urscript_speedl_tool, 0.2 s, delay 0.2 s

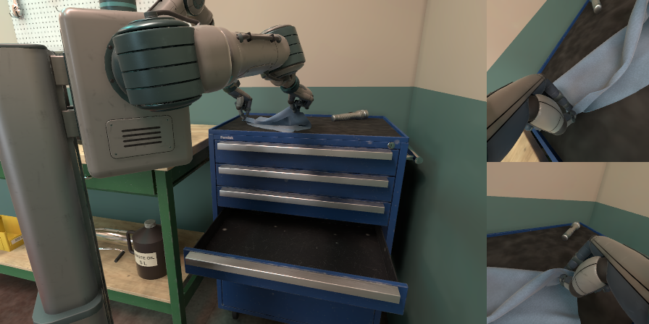R 199 143 1096, -6 85 52, 93 -15 34, 0, tips 15 42 121, 17 56 121, 7 33 70, -7 28 64, -17 31 57. L 1 191 1235, 1 100 -1, -75 0 -66, 0, tips 16 -44 120, 17 -58 122, 7 -33 70, -8 -29 64, -17 -31 57. Camera 606, -1 30 95, 100 2 0

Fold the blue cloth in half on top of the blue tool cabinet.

speedl(in_tool([0.000, 0.000, 0.000, 0.00, 0.00, 0.00]), a=5) # right
rq_move(255) # right
set_thumb([0.000, 0.000, 0.000]) # right
set_index([0.000, 0.000, 0.000]) # right
set_middle([0.000, 0.000, 0.000]) # right
set_ring([0.000, 0.000, 0.000]) # right
set_little([0.000, 0.000, 0.000]) # right
speedl(in_tool([0.001, 0.000, 0.025, 0.00, 0.00, 0.00]), a=5) # left
rq_move(255) # left
set_thumb([0.000, 0.000, 0.000]) # left
set_index([0.000, 0.000, 0.000]) # left
set_middle([0.000, 0.000, 0.000]) # left
set_ring([0.000, 0.000, 0.000]) # left
set_little([0.000, 0.000, 0.000]) # left
